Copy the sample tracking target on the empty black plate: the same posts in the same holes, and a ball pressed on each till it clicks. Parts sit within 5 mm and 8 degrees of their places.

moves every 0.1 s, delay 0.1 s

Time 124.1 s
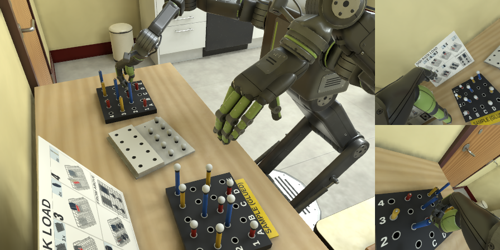C537 R438647515499600500412499547000t516541623i524553624m506555624r490541561l478540555e498579568 L526578361500600500593500537096t515512623i521394624m504394625r487393622l472396602e608576359

R502496501t500497500i500504500m500503500r500500501l501500501
R501485501t499490501i501510501m500509501r500500502l501499503
R501468498t499486502i501511501m500512501r500501503
R503458493t500488501i500510501r500500502l500499503
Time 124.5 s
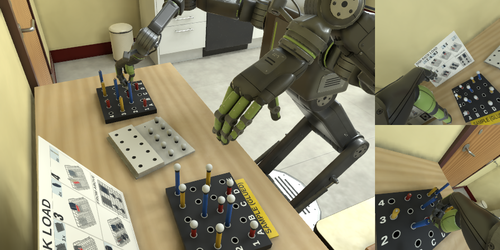C537 R438643515500600500412500547009t515535623i524560625m506560625r490541563l479539557e499576568 L526578361500600500593500537096t515512623i521394624m504394625r487393622l472396602e608576359

R506463485r500500502
R507475476
R509489466t500499500r500499501
R512500458r500499501e491495466
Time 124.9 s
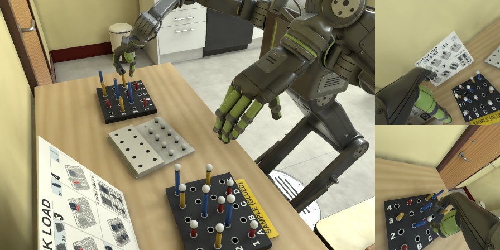C537 R440630509500600500412500547025t515526624i524567626m506567626r490541565l479539559e498572565 L526578362500600500593500537096t515512623i521394624m504394625r487393622l472396602e608576359

R515508455
R517511455
R521514456
R523514457
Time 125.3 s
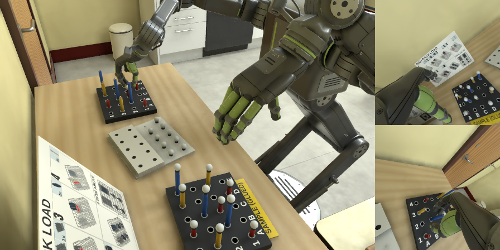C537 R447634488500600500412500547026t515526624i524567626m506567626r490540566l479539559e494572546 L526578361500600500593500537096t515512623i521394624m504394625r487393622l472396602e608576359

R526513458
R528515460
R528518463
R526522467
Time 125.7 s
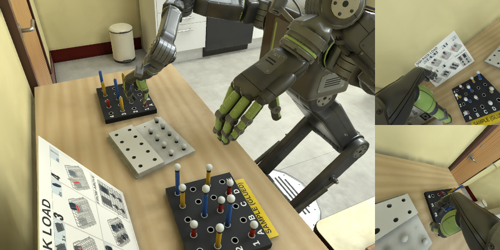C537 R456639472500600500412500547026t515526624i524567626m506567626r490540566l479539559e493575533 L526578361500600500593500537096t515512623i521394624m504394625r487393622l472396602e608576359

R520526475
R513526485
R507521494
R503513499
